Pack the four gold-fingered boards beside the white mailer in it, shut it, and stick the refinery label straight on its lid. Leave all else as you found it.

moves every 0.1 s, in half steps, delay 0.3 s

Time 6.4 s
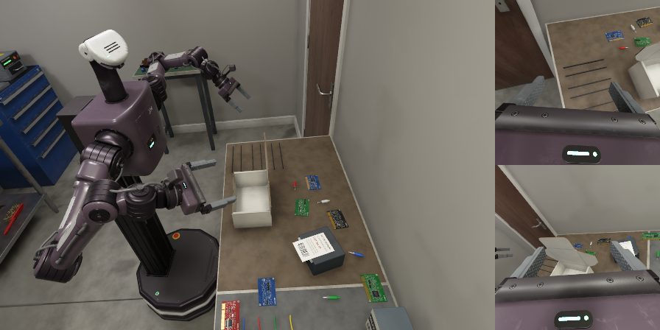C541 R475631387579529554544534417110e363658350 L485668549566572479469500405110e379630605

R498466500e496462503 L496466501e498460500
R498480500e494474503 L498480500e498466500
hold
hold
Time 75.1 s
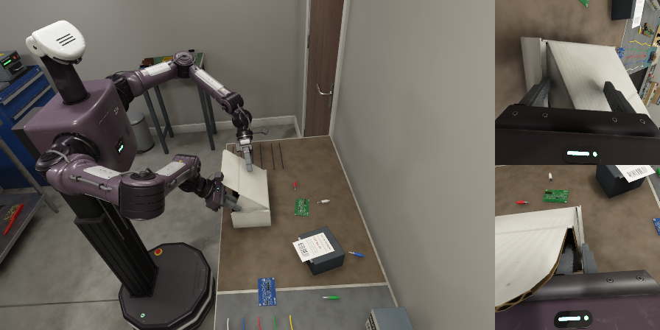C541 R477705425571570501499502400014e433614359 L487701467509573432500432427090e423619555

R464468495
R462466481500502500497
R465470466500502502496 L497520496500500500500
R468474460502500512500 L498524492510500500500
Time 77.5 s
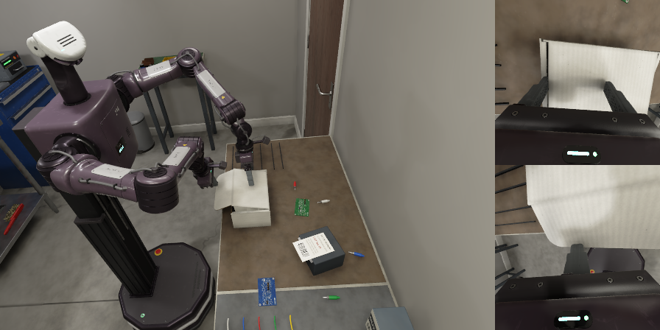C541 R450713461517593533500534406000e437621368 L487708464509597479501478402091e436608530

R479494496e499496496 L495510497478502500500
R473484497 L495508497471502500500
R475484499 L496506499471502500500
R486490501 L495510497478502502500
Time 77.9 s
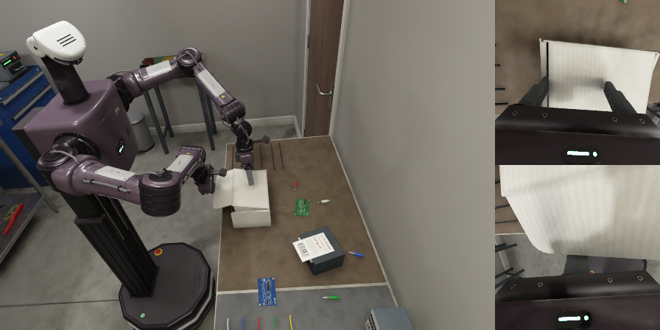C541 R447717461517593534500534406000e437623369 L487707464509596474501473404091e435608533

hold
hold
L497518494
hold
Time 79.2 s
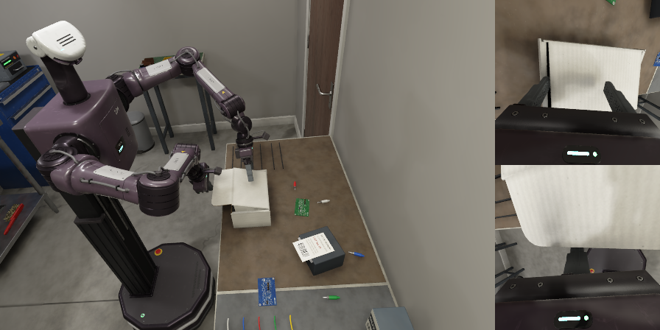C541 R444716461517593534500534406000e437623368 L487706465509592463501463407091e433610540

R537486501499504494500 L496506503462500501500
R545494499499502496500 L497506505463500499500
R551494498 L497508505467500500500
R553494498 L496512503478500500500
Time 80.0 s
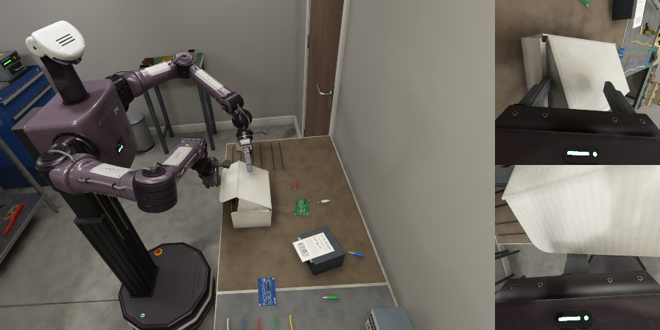C541 R459708461523591533500534406000e437619368 L487701467509573432499432427090e423619555

R544494497502498508500
R535490499
hold
hold
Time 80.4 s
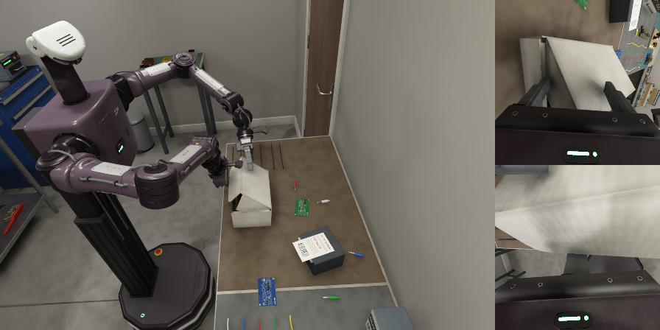C541 R466709461515593533500534406000e438618370 L488701467510571430501430429092e423620556

hold
L493528493515502501500
R504496497 L492530489525502501500
L493534487531504500500
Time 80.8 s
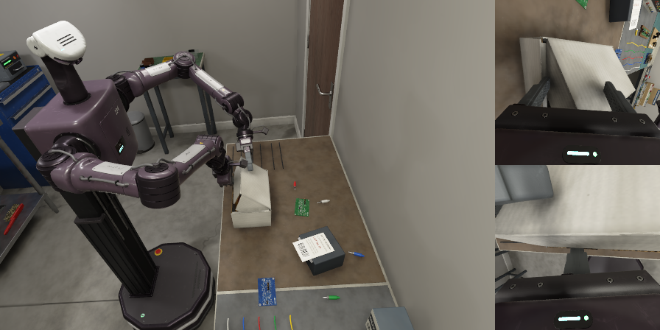C541 R468709461515593534500534406000e438618370 L488701467510571430501430429091e422620556

R502496498 L491534487533504502500
R498496498 L492532489529502500500e531478449
R491500496 L492530491522502500500e524486458
R478498484500502498500 L493526493516502501500
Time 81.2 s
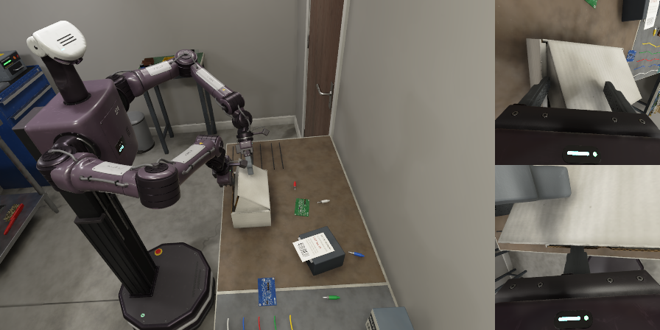C541 R468708461516593534500534406000e438618370 L488703466509584446501446416091e428615549

R466498470499502496500 L493524493511502502500
R457496458501502494500 L493524493509502502500
R457494447505504493508 L493522493513502502500
R472492428511512496500 L492522491518502500500
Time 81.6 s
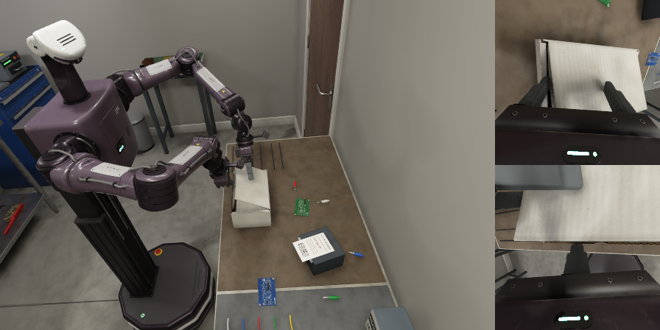C541 R463708457517593533500534406000e436617366 L488705465510591459501459409091e432611542

R489490411520516498513 L492522491523502502500
R497488401524518499500 L492520491527500501500
R499488400524520499519 L492514491527500501500
R505488403526520499500 L493494493516500501500
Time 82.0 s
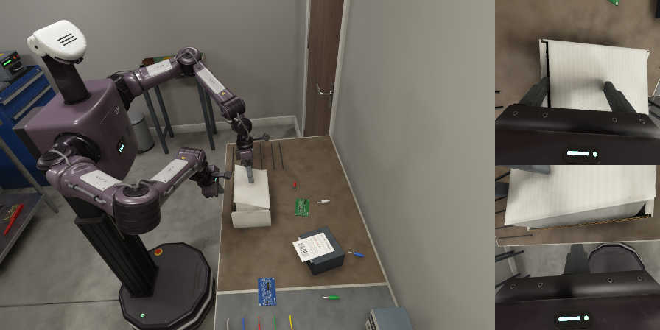C541 R458706442524589540494542410000e424619346 L488707464509596473500472404091e435608534

R516490405526520499504 L491474498508500498500
R529492411526522497500 L479468486510504490500
R545494418526522495504 L462476473515508483500
R559498427526522495500 L454484462516508478500
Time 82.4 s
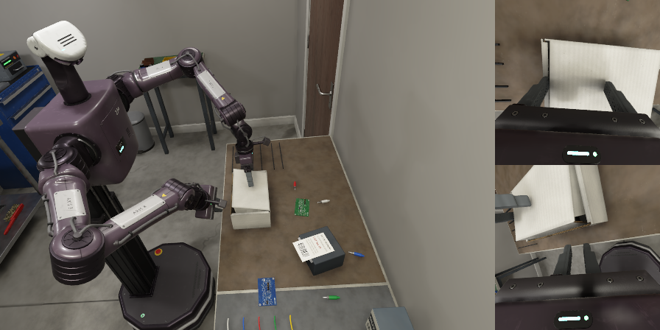C541 R460704420531579552481559422023e398622326 L487705462509598485500484401091e437605527

R572502433526522497503 L456494462516508478500
R582504439524522497500 L468512474511506486500e505494454
R585504443524522495503e526506507 L479530488507502493500
R587502444523522493500 L487534498
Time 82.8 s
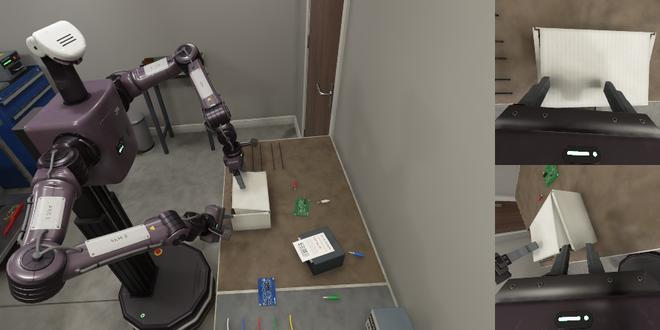C541 R472703403543567561471574439030e387623322 L478701454523597495493497400091e437600520

R585500445523522493503 L492532502
R581504443524522495500 L494528503
R582502441526522495503 L496518503
R582502441526522495500 L498490502500502500500
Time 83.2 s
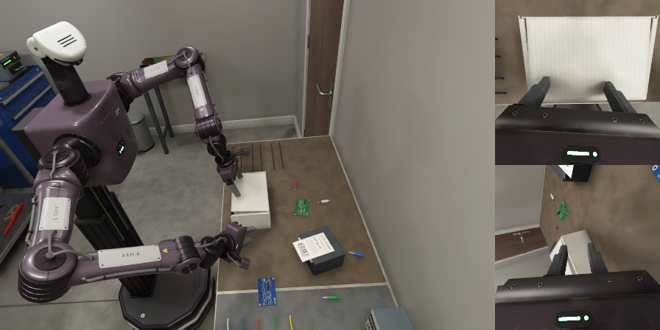C541 R492704390556553564466584459036e392626324 L475708452526597498492500400092e438603515

R579502446522522496500 L501462506500504498496
R563500457518518497500 L512448518499514494500
R543500469513512495500 L525446532496524491500
R522498486 L530450539496530489500
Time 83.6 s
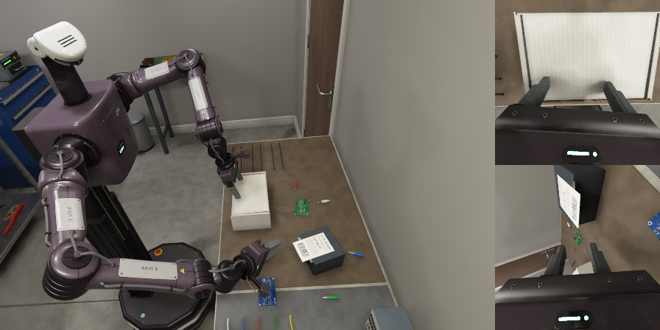C541 R511705377567540562463591481039e400632328 L475707453526596498490500400091e438602516

R504498499502504500500 L532454540496532489500
R498496502 L532456539495534487496
L532458537495532487500e473480550
L524466530498524490496
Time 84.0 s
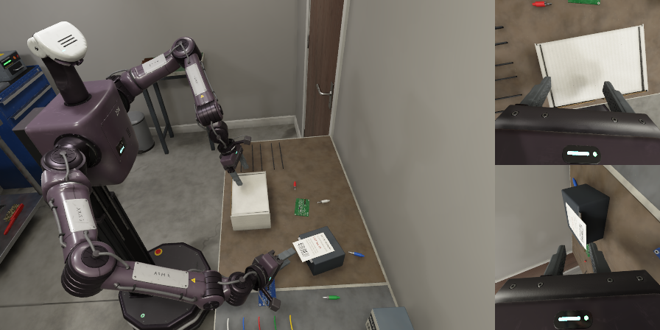C541 R517706373571535561464593490039e403636330 L482696460532594489469499405087e433595529

L516476521499516494500
L508488511497510496496
hold
L496500503500500500496
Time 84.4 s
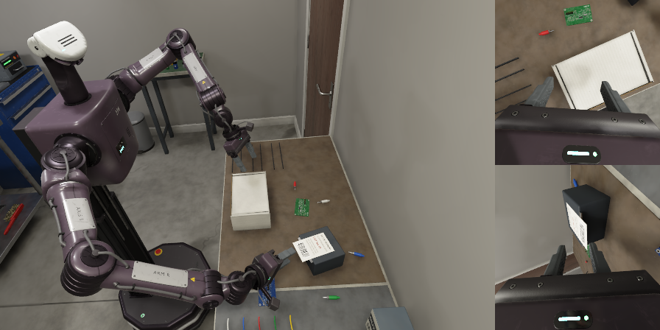C541 R517706372572535561464593490039e402636330 L488688466536591480451500413079e428591538

hold
L496500501500500500496
hold
L496500503500500500496
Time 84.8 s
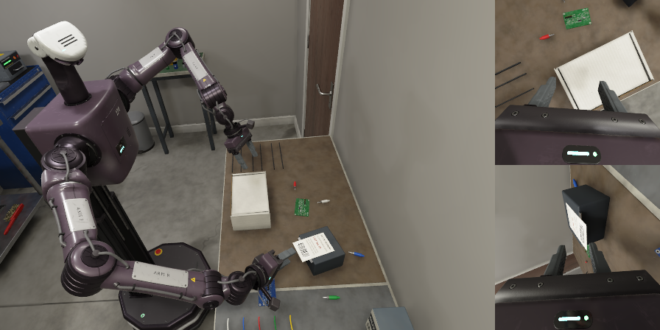C541 R517706372572535561464593490039e402636330 L488688467537591479450500413071e427591539

R497494505
L496500503500500500496
hold
L498498502500500500496
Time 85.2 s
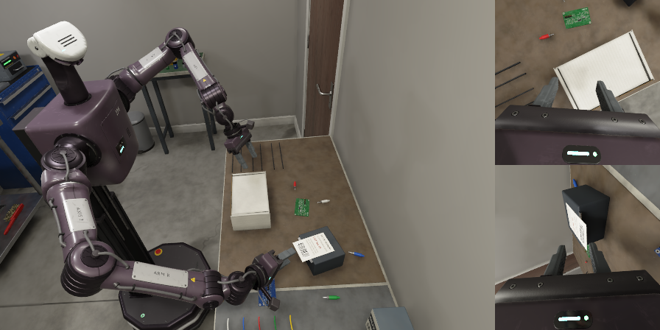C541 R517705373572535560464593490039e402636330 L488688467536591479450500413063e427591539

R499498504 L498498502
L498498502500500500496
hold
L496498503500500498496
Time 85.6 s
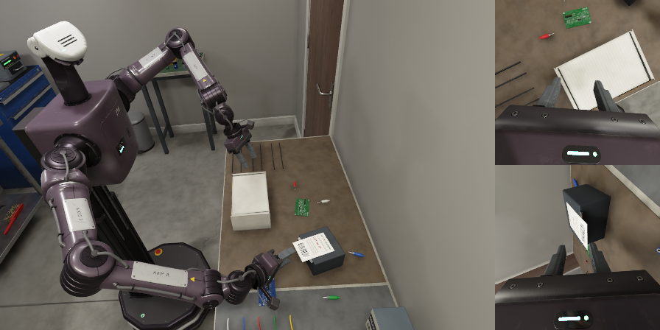C541 R517705373572535560464593490039e402636330 L488688467536591479450500413055e427591539

hold
L498500502500498500496
L498500502
R501500504 L498498500500500500496
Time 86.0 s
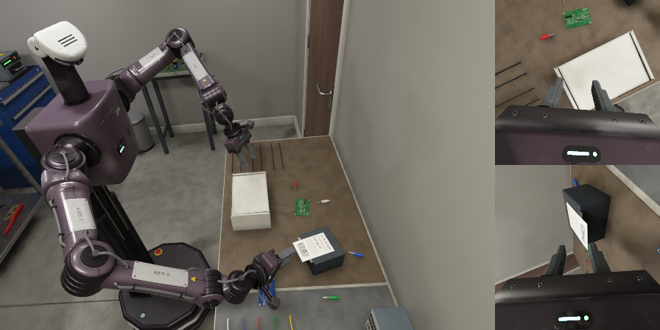C541 R517705373572535561464593490039e402636330 L488688467537591479450501413047e427591539

R513510514
R525518526500498500500 L496498503498500500496
R530520529
R530516527 L499500504500500500496
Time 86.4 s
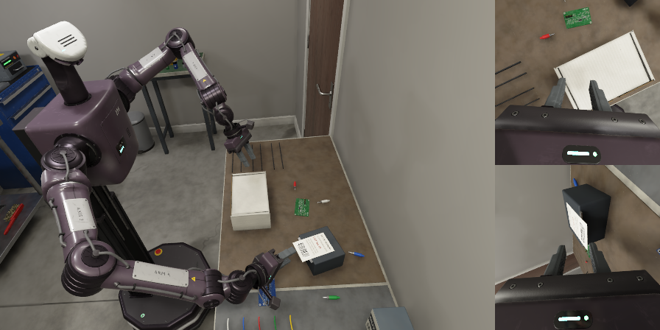C541 R518706374572535561464593490039e404637331 L488688467537591480450501413039e427591539

R525512524
R518508519 L496498501500500500496
R506502511
L496498501500500500496
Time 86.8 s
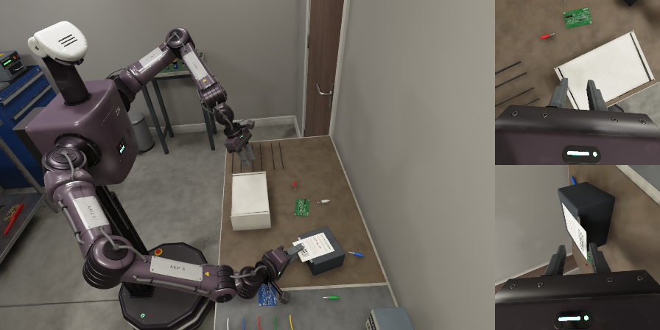C541 R525711380571535561464593489039e411642337 L488688467537591479450500413031e427591539

hold
R498498500498500500493 L498498502500500500496
R498498502
L498500502500500498496
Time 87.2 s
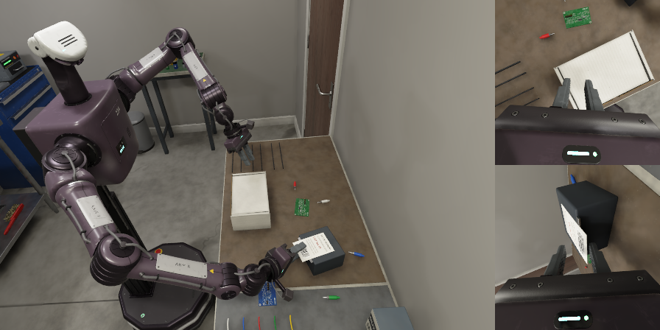C541 R526711381571535561464593490039e412642339 L488688467536591479450500413023e427591539

hold
R496498503500500498493 L496498503500500500496
hold
R498498500500500500493 L498498502500500500497
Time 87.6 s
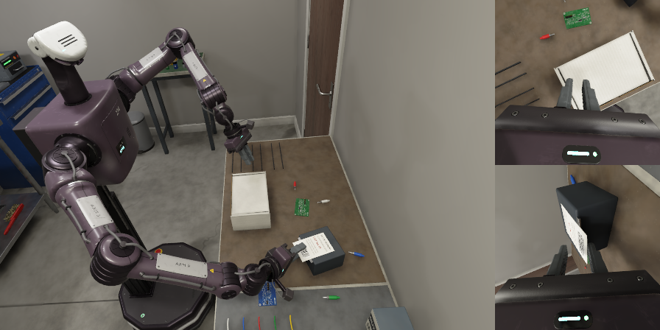C541 R527712381571535561464592489032e412642339 L488688467537591479450500413015e427591539

R498496500
R498496502500500500493 L498500502500500500497
hold
R496496503500500500496
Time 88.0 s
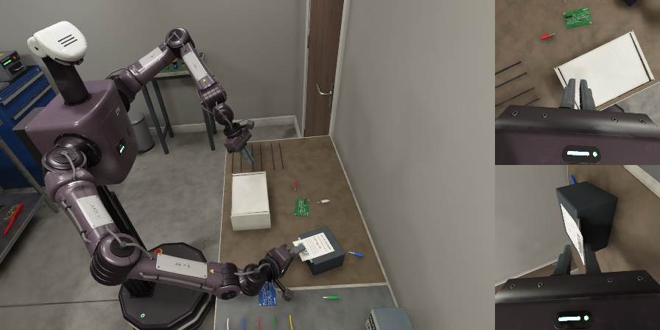C541 R527712381571535561464593489019e412642339 L488688467537591479450500413007e427591539

hold
R498498500500500500497
R498498502
hold
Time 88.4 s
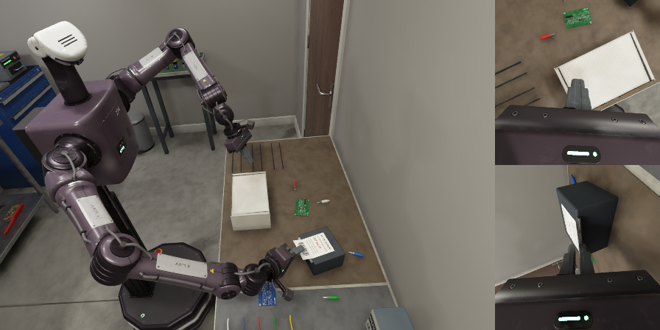C541 R527711381571535561464593489007e412642339 L488688467537591480450500413000e427591539

hold
R498494502
R498478502e508486500
R498458502
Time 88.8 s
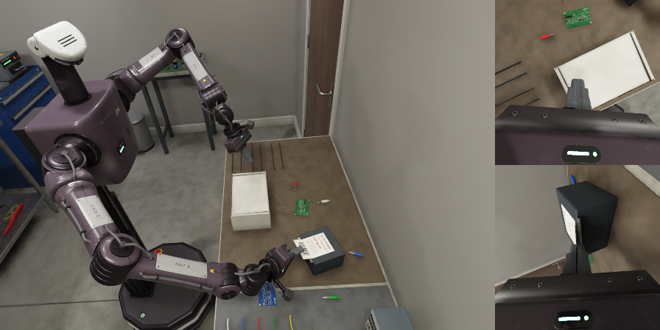C541 R527711381571535561464593489000e412642339 L488688467537591480450500413000e427591539

R496442503
R493434504
R488428513500502500500
R481430526
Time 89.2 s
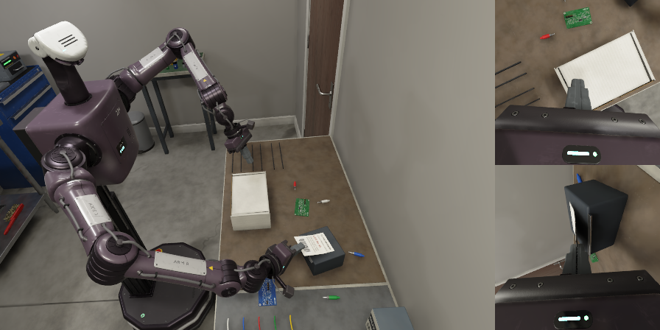C541 R527704381571535561464593489000e411637336 L488688467537591480450500413000e427591539

R463454552500504500500
R449482573500508500500
R443496583500510500500
R443498583500510500500
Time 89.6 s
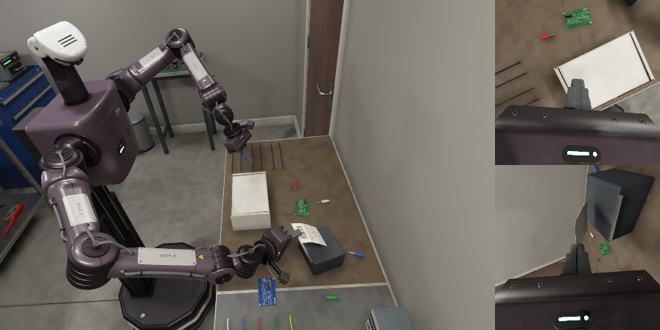C541 R522691387572535559464593490000e405630330 L488688467537591480450500413000e427591539

R442498581500510498500e500502500
R442498581500510498500
R442498581500508500500
R443500583500508500500
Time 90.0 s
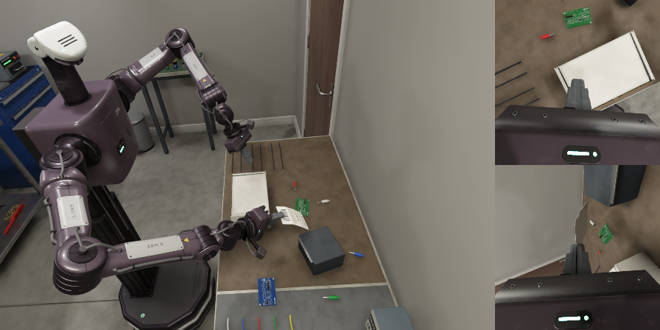C541 R510690404577535553463593493000e401630328 L488688467537591480450500413000e427592539

R443500583500510500500
R442498581500510500500
R442498581500510500500e539524531
R441498583500510500500e544528538 L496498501
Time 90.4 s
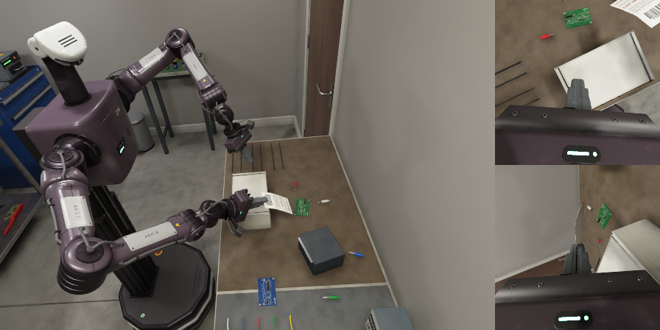C541 R497691422581535548462593495000e404633330 L488688467537591480450500413000e427592539

R442498581500510500500e546536546
R446500576500510500500e545542552
R455500560e538536550
R468500543500504498500e529528541
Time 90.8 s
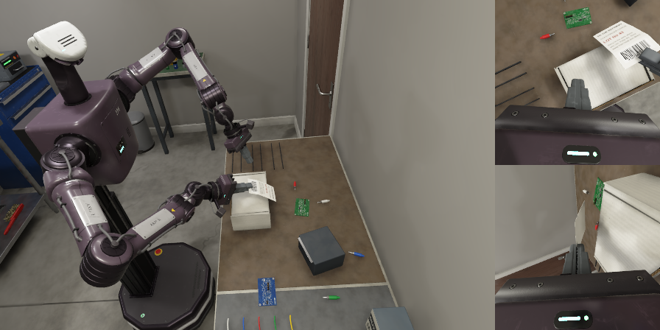C541 R485690440584535541462592498000e412640338 L488688467537591480450500413000e427591539

R484498522e517514525
R493500505500502500500
hold
hold
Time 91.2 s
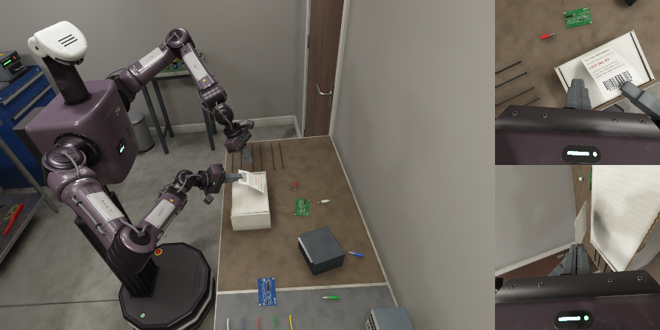C541 R478690450586535538462593500000e419646346 L488688467537591479450500413000e427591539

hold
hold
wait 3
R496518491500498500500
R493536483500496500500 L500502498
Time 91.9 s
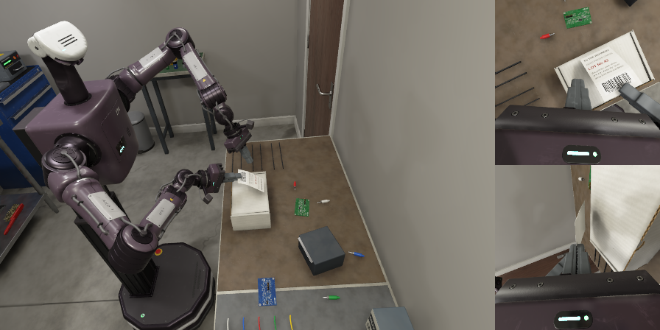C541 R478690450586535537462593500000e419646347 L488688467537591479450500413000e427591539

R489542486 L505514483
R487538494 L511526463
R487536498 L517536450
R486532501 L520544445500498500500
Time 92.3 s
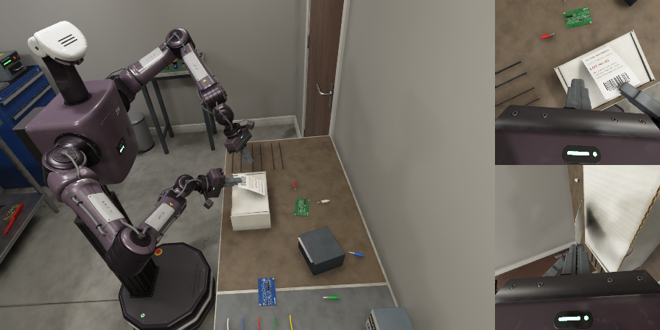C541 R477697447585535539462592499000e417647346 L489690466537591479450500413000e429592537

R486530501e505512513 L519546443
R488524500 L518544446
R494514501 L514544457
L510544469500498498500
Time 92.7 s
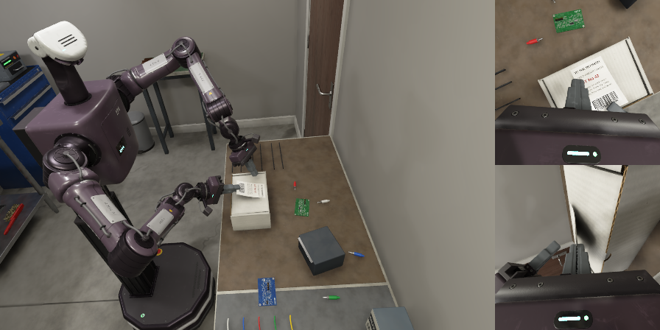C541 R475704447585535539462592499000e417651348 L493699453536591480451500413000e436599525

L504536487
R496498503500500500513 L500524498
hold
L496510503
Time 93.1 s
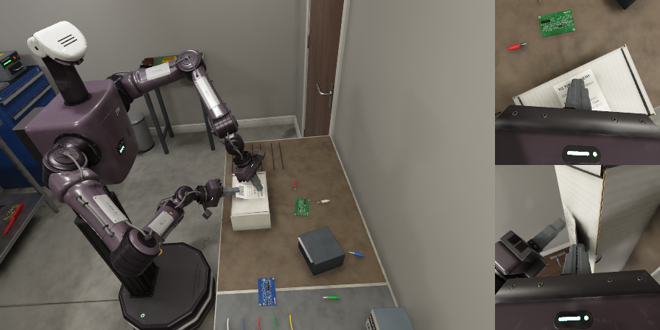C541 R474706447585535539462593499000e417652349 L496709446537591480452501412000e439606516

hold
hold
hold
hold
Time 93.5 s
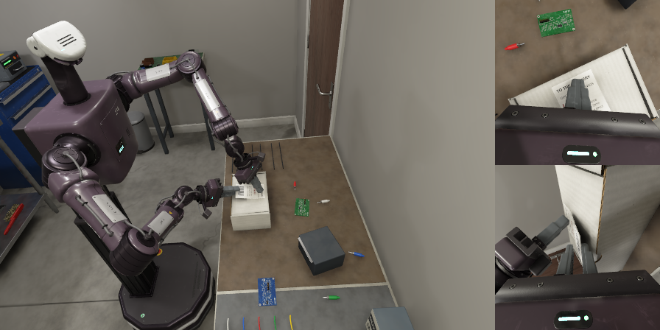C541 R474706447585535539462593499013e417652349 L496709446538590480452501412000e439607516

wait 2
R480492500
R461484498
R454478485
R459474467500500498507 L496506503
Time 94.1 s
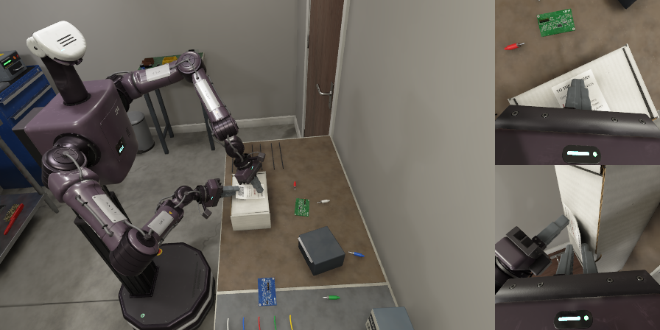C541 R474706447585535539462593499013e417652349 L496709446538590480452501412000e439607516

R474474442e468464449 L488496502e498492500
R490476420500500500513e450444430 L474486503e495484505
R497474411e421444422 L457486500e494484513
R496472409500500500518 L447494500e496492513
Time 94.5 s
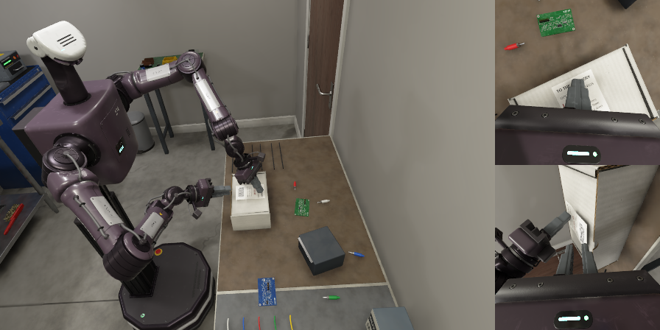C541 R465701441585535539462593499013e411649341 L496709446538590480452501412000e439606516

R494474409 L462508501e501506504
R497476411500500500506 L484518503e503512495
R501476412 L496516503
R501476414500500500503 L498504502
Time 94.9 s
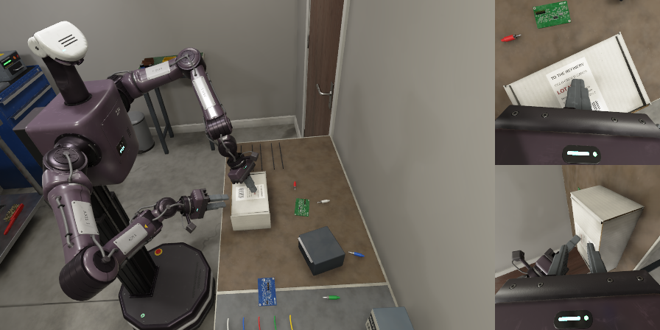C541 R464696421585535539462593499031e393635325 L487708446537591480452501412000e438604518

R500480429 L496494503
R498486449 L490484502
R497492474 L476482503
L458494504
